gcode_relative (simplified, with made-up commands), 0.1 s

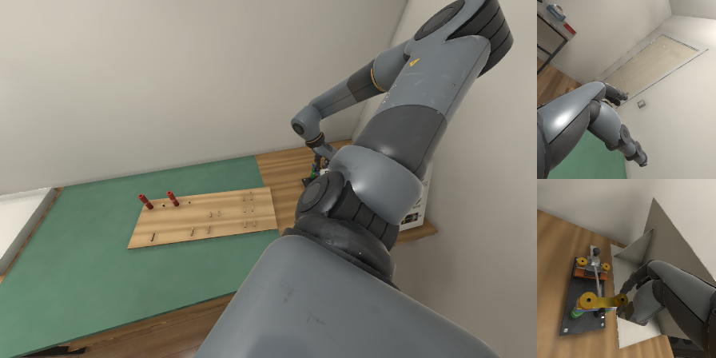R 186 -602 988, 1 1 -100, -96 -28 -1, 10, tips 16 27 123, 25 63 125, 6 45 63, -14 42 56. L 486 277 1347, 74 -67 -2, -66 -74 11, 96, tips 17 13 122, 29 -106 123, 6 -107 125, -18 -107 121. Base. Head -57 48. Camera 94 -66 1478, 37 -56 -74, -83 -55 0

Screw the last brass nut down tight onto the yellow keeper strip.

T1 G91 G1 X0.1 Y-0.1 Z-0.9 A-0.2 B-0.1 C-1.5 S0.0
